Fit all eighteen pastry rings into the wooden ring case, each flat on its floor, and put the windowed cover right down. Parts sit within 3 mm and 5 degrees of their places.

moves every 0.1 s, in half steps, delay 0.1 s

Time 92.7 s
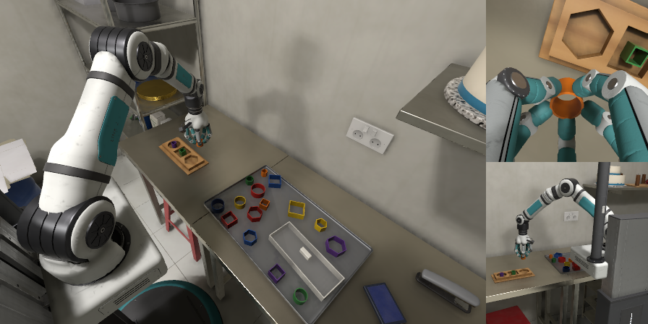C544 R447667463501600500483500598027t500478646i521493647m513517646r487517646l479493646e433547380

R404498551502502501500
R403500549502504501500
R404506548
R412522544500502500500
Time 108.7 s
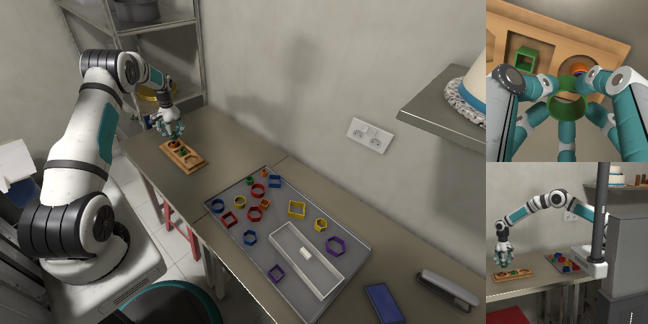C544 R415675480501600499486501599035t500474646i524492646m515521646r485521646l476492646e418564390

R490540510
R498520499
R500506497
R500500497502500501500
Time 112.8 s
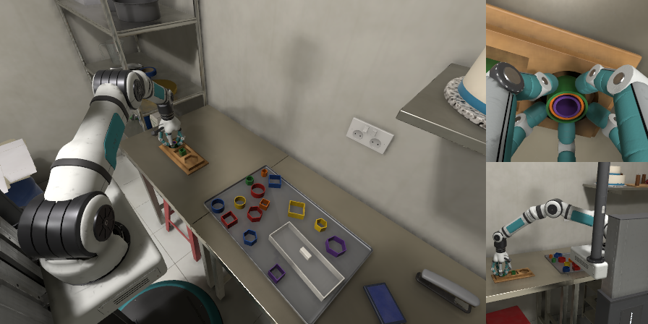C544 R414689481500600500486500599039t500473646i526492646m516523646r483522647l474491647e418574393

Rt500499500i502499500r499502500l498499500
Rt500498501m501501501
R500488497
R500474497
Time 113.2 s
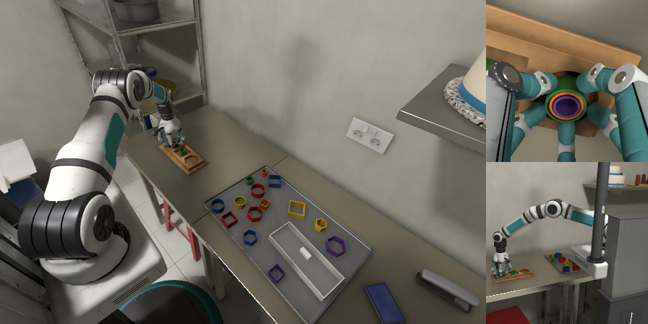C544 R414689481500600500486500599042t500471646i527491646m517523646r482524647l472491647e418573393

R504454495i501500501
R510434493m500501500
R527422488
R547424478500502500500
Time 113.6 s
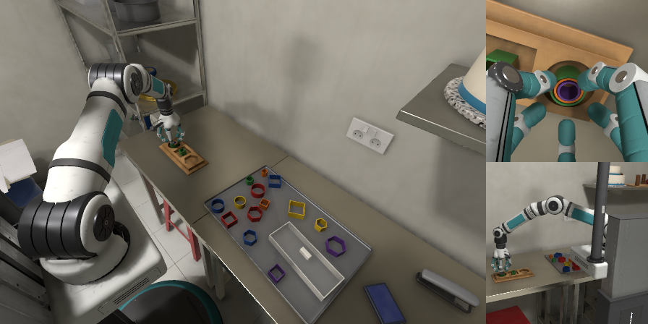C544 R416678481500600500486500599043t500470647i528491647m517524647r482524647l472491647e419564390

R564442471t500499500
R574464468
R567482471498502499500
R550492477
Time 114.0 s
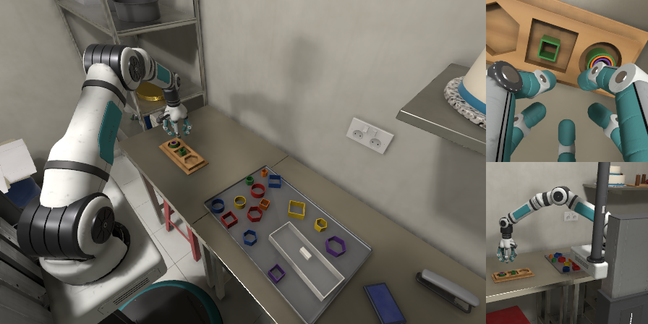C544 R430667475500600500487500599044t500470647i528491647m517525647r482524647l472491647e426554385

R528498486500502500500
R510498493
hold
hold
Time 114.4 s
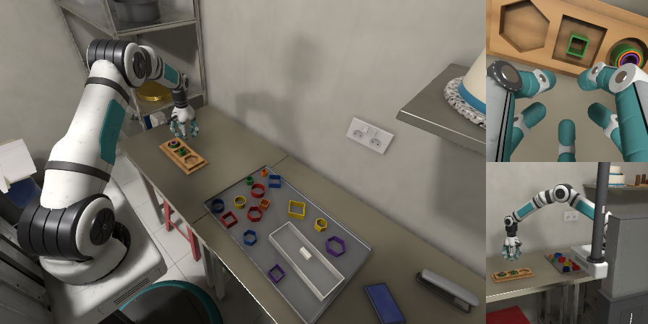C544 R435667473500600500488500599044t500470647i528491647m517525647r482524647l472491647e428553384

hold
R517498490t500504500i496501500m498497500r502497500l504501500
R535498484500502500500t500503498i495502498m498496498r503497498l505502498
R559496475500504500500t500512495i483506492m490486492r510486492l517506492
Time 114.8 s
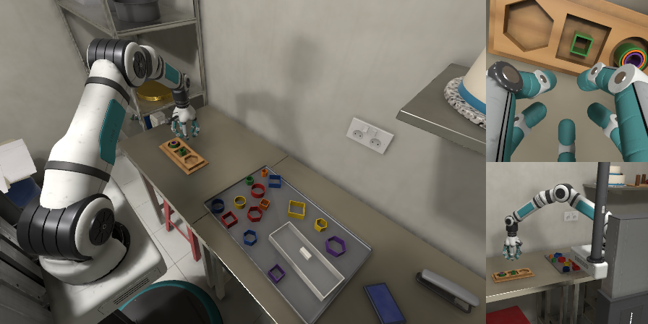C544 R439667471500600500489500599039t500472646i526492647m516523646r483523646l474491647e430552383

R576498465t500502500i498501500m499498500r501498500l502501500
R590498460500502500500t500502500i496501499m498496499r502497499l504501499
R596498459500502500500t500510495i486504492m491488493r509488493l514505492
R597498458500504500500t500498501i503499502m502503502r498503502l497499502
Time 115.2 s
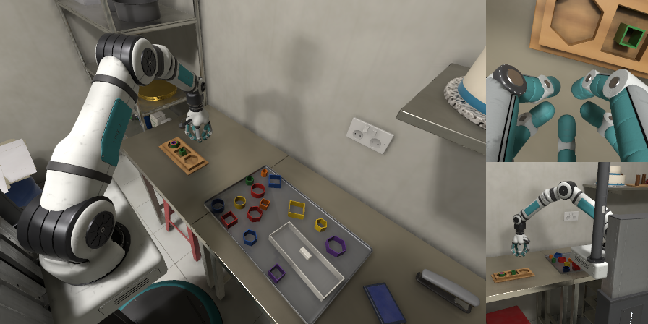C544 R457667464500600500491500600021t500479644i516495643m510514643r489515643l484495643e438549380

R597498458t500504499i495502498m497496498r503496498l505502498
R598496459501502498500t500493504i512496506m507509506r494509506l488496506
R598496459501502498500
R597498458498504499500
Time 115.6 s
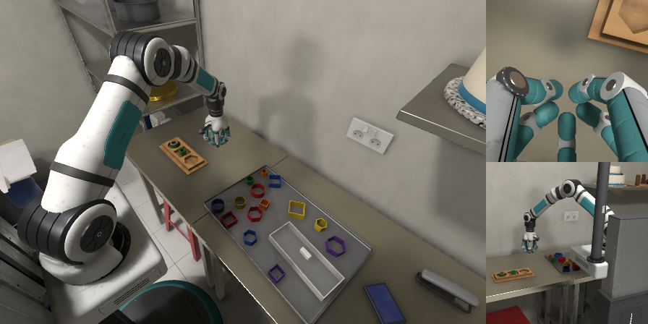C544 R478667455500600501493499600028t500477646i520493645m513517646r487518646l480494645e448547376

R596498459t500498501m502503501
R596498459500502500500r499501500
R597498458501502498500
R597498458501504498500
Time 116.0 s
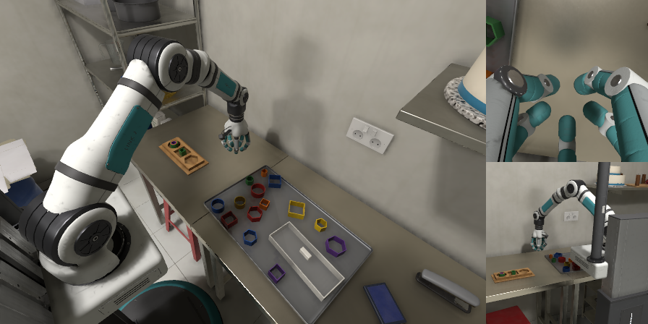C544 R499667447500600500495500600033t500475646i524492646m515520647r486520647l476492646e458548372

R597500461
R594512461500502500500
R589528462498502499500
R570548470498504499500
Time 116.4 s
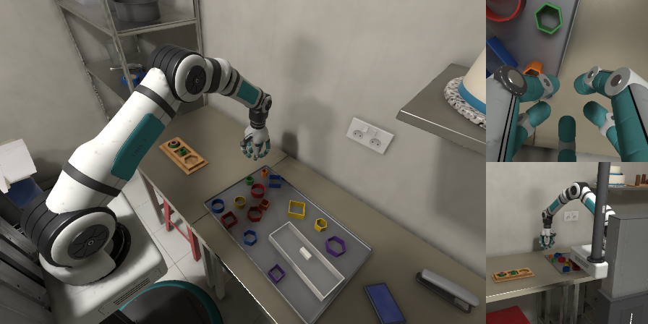C544 R520670439500600500497500600034t500475647i524492646m515520647r485520647l476492646e468553369

R548564479
R525560486
R509542492501500498500
R502520497
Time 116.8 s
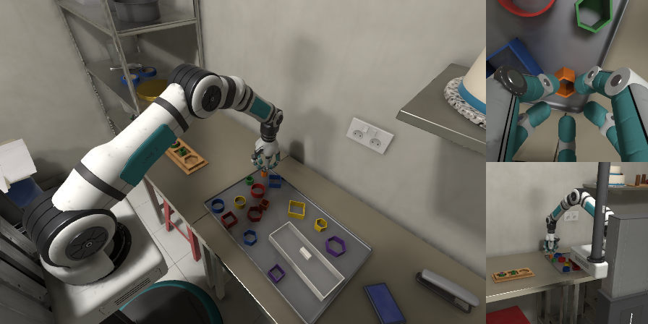C544 R527682436500600500498500600034t500475647i524492646m515520647r485520647l476492646e473562370

hold
hold
hold
R500510497
R500522497
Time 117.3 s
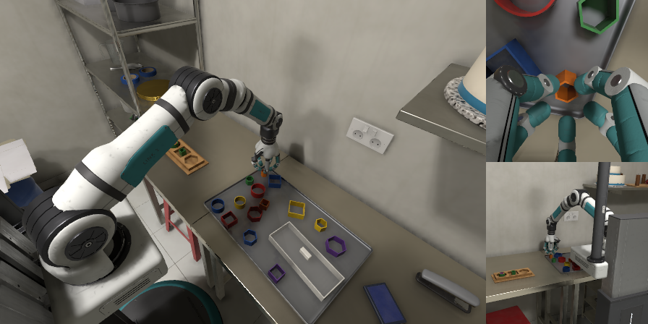C544 R527684436500600500498500600034t500475647i524492646m515520647r485520647l476492646e474563371

R501528498
R501526498
R500514497
R500502497
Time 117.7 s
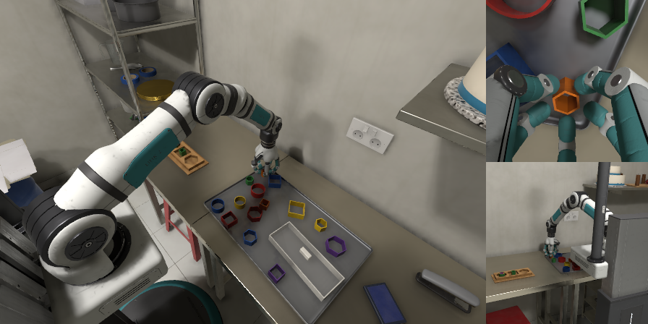C544 R527690436500600500498500600034t500475647i524492646m515520647r485520647l476492646e475567372

hold
hold
Rt500503500i497501500m498497500r502497500l503501500
Rt500505500i496502500m497496500r503496500l505501500
Rt500505500i495502500m497496500r503496500
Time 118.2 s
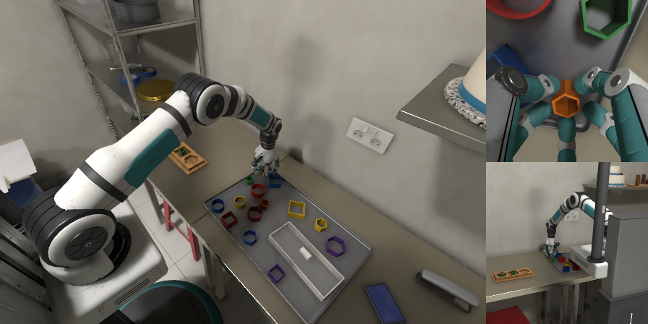C544 R527690436500600500498500600029t500478647i522493647m513518647r487518647l478493647e475567372

Rt500501500i499500500m499499500r501499500l501500500
Rt500504498i495502497m496495497r503495497l505502497
Rt500505497i492502496m495493496r505493496l508503496
R500488497i493502497
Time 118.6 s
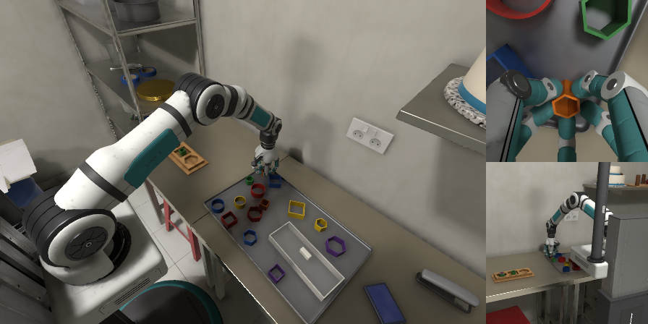C544 R527690436500600500498500600023t500480646i519494646m512516646r488516646l481494646e475567372

R500472497r504495497l506502497
R494446498
R487422500500504500500
R466414505500506500500
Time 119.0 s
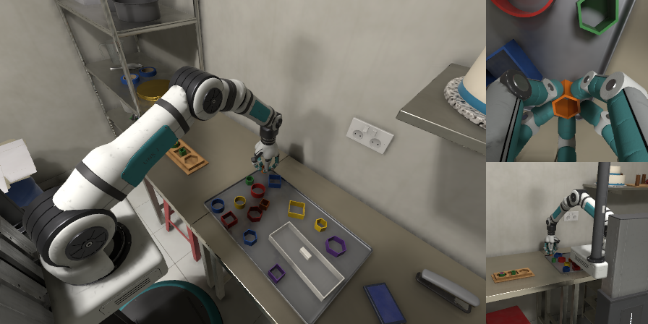C544 R526680436500600500499500600023t500480646i519494646m512516646r488516646l482494646e472560370

R441422508500508500500
R419444514500510500500
R404468518500510500500
R397486520499508502500
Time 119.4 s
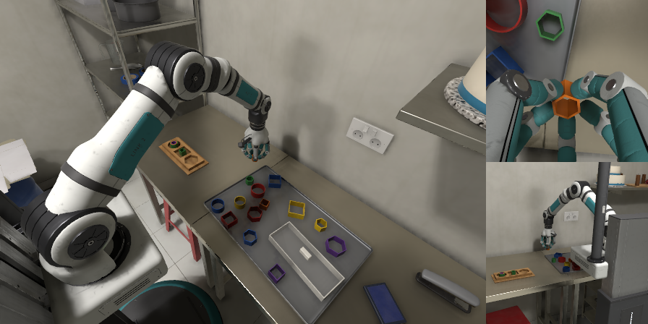C544 R510667440501600500506500600023t500480646i519494646m512516646r489516646l482494646e462547369

R396494519500508503500
R394498518502510501500
R394498518500510500500
R394498518499510502500
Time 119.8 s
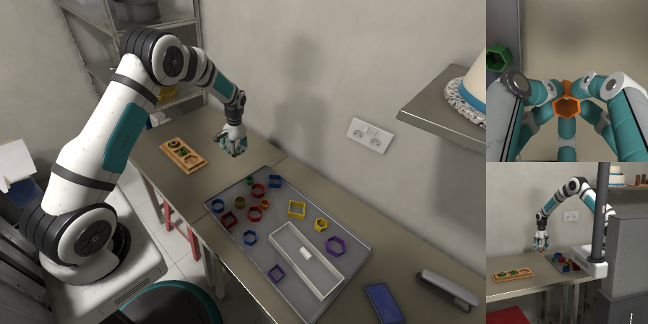C544 R487667444501600500513500599023t500480646i519494646m512516646r489516646l482494646e452542371

R395498516500508503500
R396498519502508501500
R396498519500510500500
R396502519500510500500
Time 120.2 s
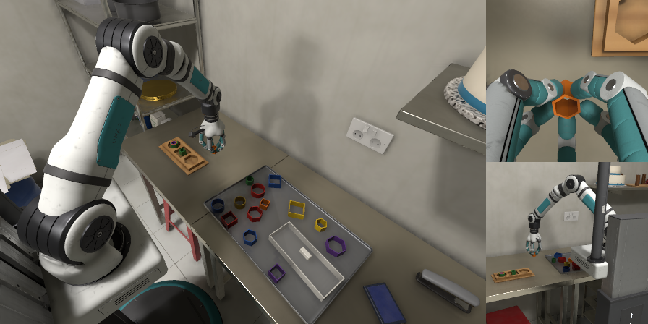C544 R464667449501600500520500598023t500480646i519494646m512516646r489516646l482494646e441540373

R397508517502510501500
R406526515500508503500
R423550512499508502500
R450558510
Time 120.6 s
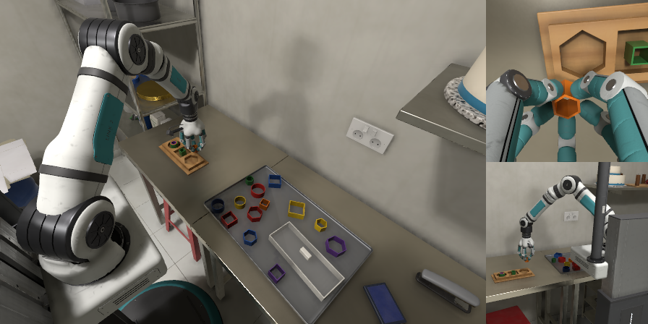C544 R444673453500600499527500596023t500480646i519494646m512516646r489516646l482494646e432543377

R475550504502502501500
R492530497
R498512496
hold
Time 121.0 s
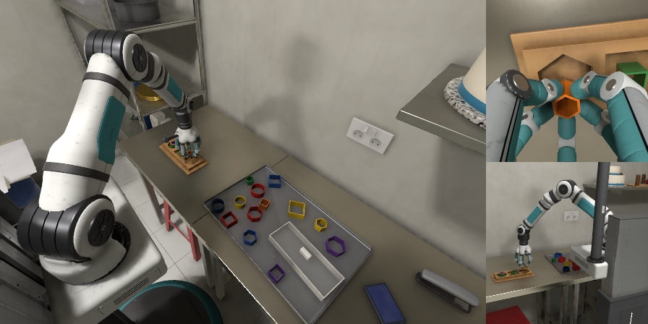C544 R441681454500600500528500596023t500480646i519494646m512516646r489516646l482494646e431547380

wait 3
Ri494503497m495495497r505496497l505502498
R501498498
R501500498
R501504498
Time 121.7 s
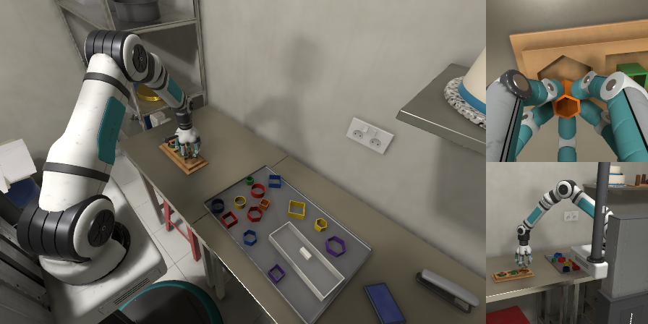C544 R441681454500600500528500596023t500480646i519494646m511516646r489516646l482494646e431548381

R498508499
R498508499
R500508497
R501508496
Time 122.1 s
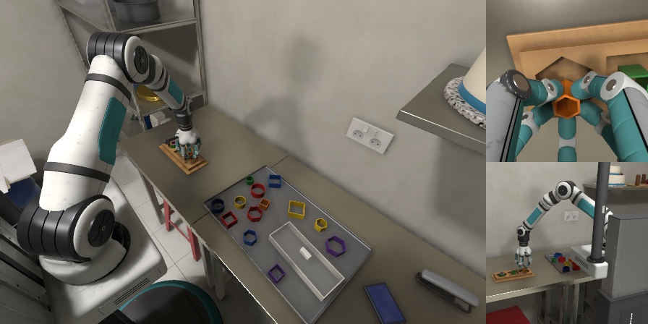C544 R441683454500600500528500596023t500480646i519494646m511516646r489516646l482494646e431549381

R501510496
R500510497
R500508497
R500508497
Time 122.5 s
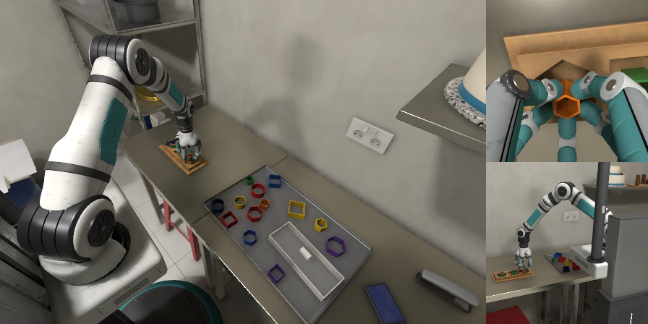C544 R441686454500600500528500596023t500480646i519494646m511516646r489516646l482494646e432551382

R500508497
R500508497
R500508497
R500506497
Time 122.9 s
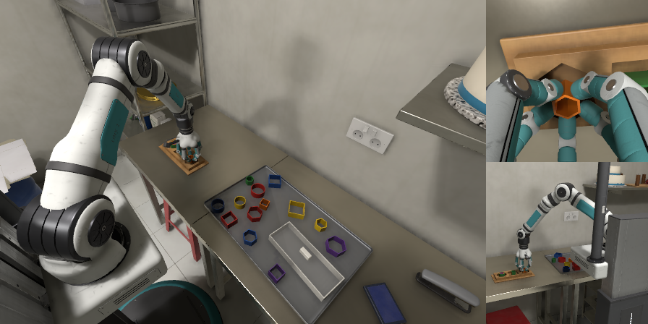C544 R441688454500600500528500596023t500480646i519494646m511516646r489516646l482494646e432552383

R500504497
hold
hold
Rt500503499i496501498m496496497r503496498l504501498
Rt500501499i498501499m499499499r501499499l502500499
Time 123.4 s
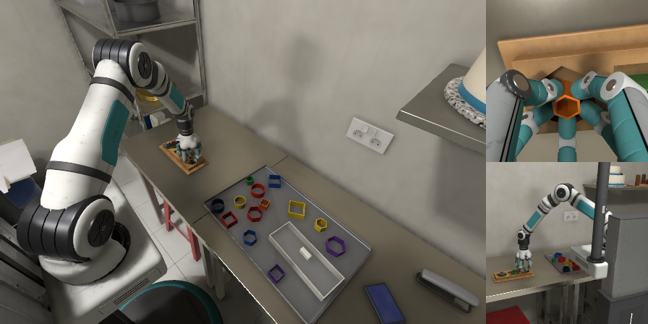C544 R441689454500600500528500596025t500479646i520494646m512517646r488517646l481493646e432552383

Rt500499500i501500500m500501500r500501500l499500500
Rm500501500r500501500
Rt500499500i501500500m500501500r500501500l499500500
Rt500499500i501500500m501501500r499501500l499500500
Rt500497500i503499500m502502500r498502500l497499500
Rt500494500i506498500m504505500r496505500l494498500
Rl494498500
Rt500496501i505498501l495499501
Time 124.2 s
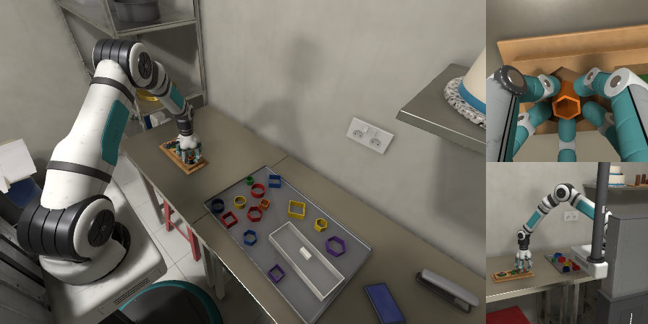C544 R441689454500600500528500596036t500474646i524492646m515521646r485521646l476492646e432553383

Rt500498501
Rm501502501r499501501
R500494497t500498500
R500480497l498499500
R501464498t500499500
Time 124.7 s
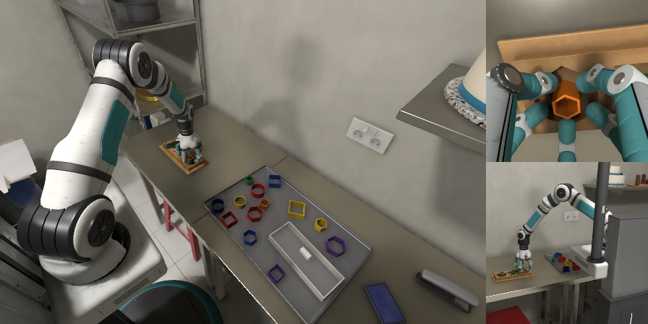C544 R441688454500600500528500596040t500472646i527491647m516523647r484523647l473492647e432551383

R506444495500492500500
R513430492500484500500
R525428486500474500500
R540436480500468500500l501500500
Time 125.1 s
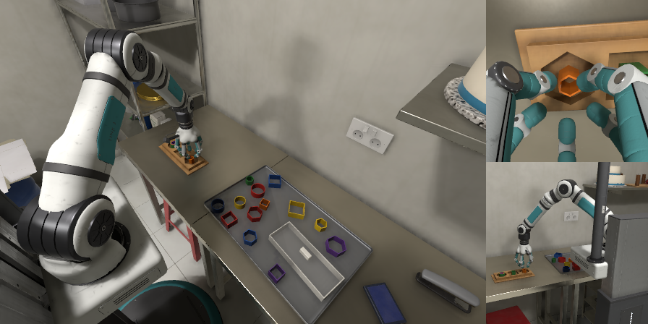C544 R443676453500600500520500598041t500471646i527491647m516523647r483523647l472491646e432543377

R554452475500464500500
R562468471500464500500
R567482468498464499500
R570490467498464499500
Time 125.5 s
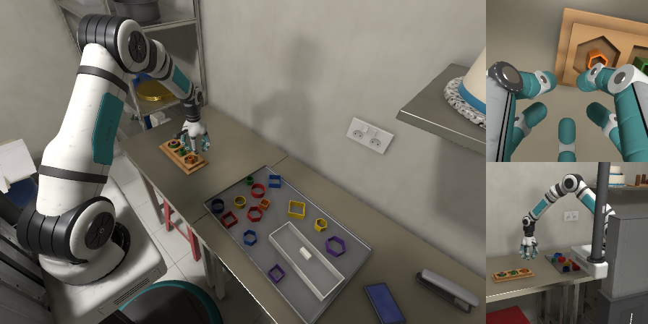C544 R455667448500600501493499600041t500471646i527491647m516523647r483523647l473491646e438538371

R571498466500464500500
R571498469500464500500
R571498469501464498500
R570498467501464498500
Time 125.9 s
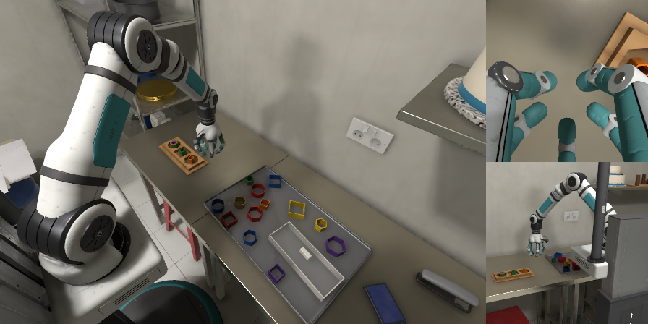C544 R470667441500600500466500594041t500471646i527491647m516523647r483523647l473491646e445537368

R571498466500464500500
R571498466498464499500
R571498466498464499500
R570498467500464500500
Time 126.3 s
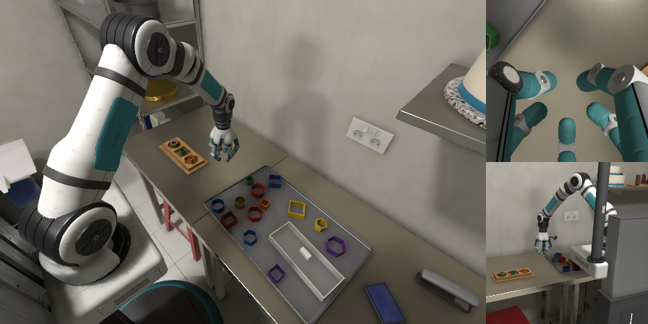C544 R485667435500600500442500581041t500471646i527491647m516523647r483523647l473491646e452537365

R570500467501466498500
R570506467501466498500
R566518469500464500500
R560532473500464500500
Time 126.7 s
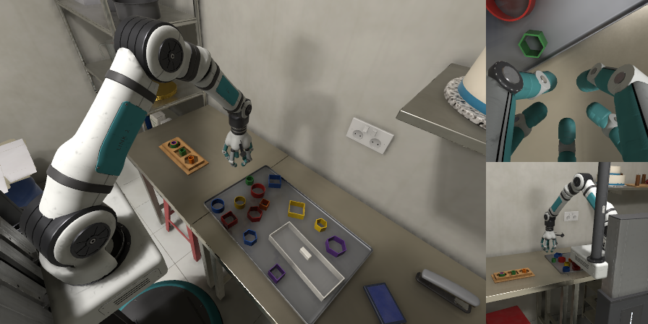C544 R501668428500600500423500564041t500471646i527491647m516523647r483523647l473491646e460539363

R547546478501468498500
R533554482501472498500
R518550489
R508538493
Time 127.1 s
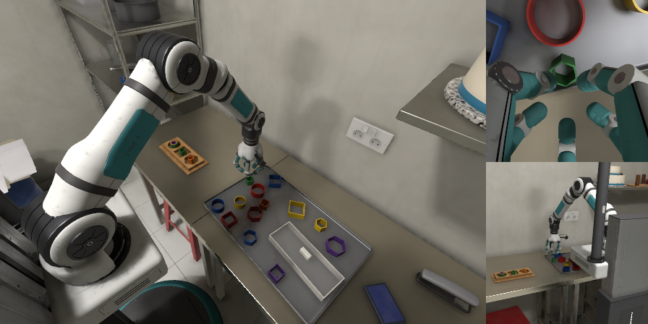C544 R510679424499600500410499544041t500471646i527491647m516523647r483523647l473491646e466546365

R502520497501500498500
R500506497
R500498497500500500500
hold
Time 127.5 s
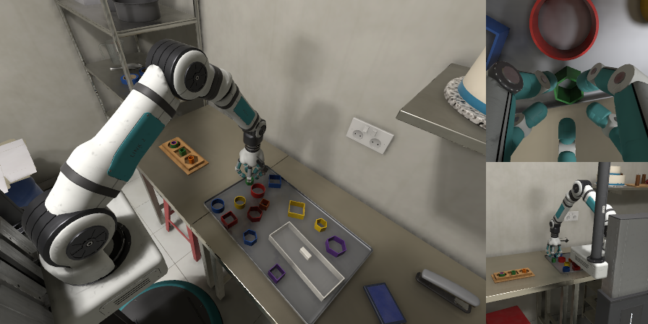C544 R510683424500600500410500544041t500471646i527491647m516523647r483523647l473491646e467548366

hold
R497510498
R494522495
R496526495500498500500
R498524496
